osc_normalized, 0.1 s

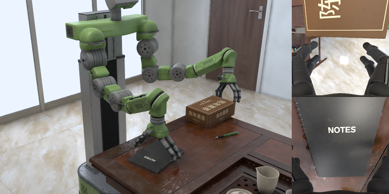R 645 -284 19, 0 0 -100, -99 -16 0, 126, tips 18 -101 127, 18 102 129, -18 102 129, -18 -102 129. L 560 372 57, 25 -26 -93, -97 0 -26, 100, tips 18 58 147, 18 -58 147, -18 -58 147, -18 58 147. Camera 1508 -1163 769, -68 64 -37, 69 73 0

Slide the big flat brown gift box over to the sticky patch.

[0.001, 0.001, -0.024, 0.000, 0.000, 0.000, -1.00, 0.000, 0.000, 0.000, 0.000, 0.000, 0.000, 0.000, 0.000, 0.000, 0.000, 0.000, 0.000, 0.000, 0.000, -0.021, 0.000, 0.000, 0.000, -0.59, 0.000, 0.000, 0.000, 0.000, 0.000, 0.000, 0.000, 0.000, 0.000, 0.000, 0.000, 0.000]
